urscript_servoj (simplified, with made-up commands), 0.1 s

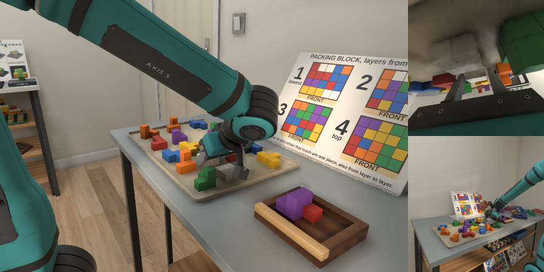R joints 30 -13 137 46 74 -122, 449 -48 22, 22 67 -71, -95 31 0, 51. Camera -19 -463 321, 68 64 -35, 68 -73 0
servoj([0.5280, -0.2272, 2.3891, 0.8033, 1.2937, -2.1369])
rq_move(138)

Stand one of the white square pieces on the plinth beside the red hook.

servoj([0.5290, -0.2268, 2.3887, 0.8027, 1.2945, -2.1371])
rq_move(231)
